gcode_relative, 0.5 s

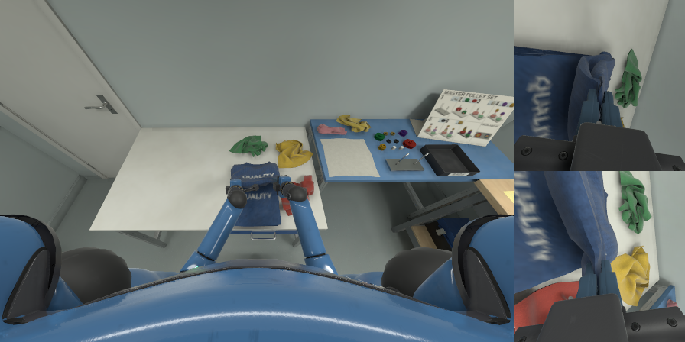R 534 -98 986, 68 26 -68, 71 0 71, 7. L 519 112 985, 70 16 -70, 71 0 71, 7. Base. Head 0 57. Camera 100 0 1756, 54 0 -84, 0 -100 0

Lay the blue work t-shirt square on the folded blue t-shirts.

T1 G91 G1 X-63.7 Y-1.9 Z-50.2 A0.0 B0.0 C0.0 S4.8
T2 G91 G1 X-62.3 Y-1.2 Z-49.6 A-1.4 B-0.1 C-1.1 S4.9
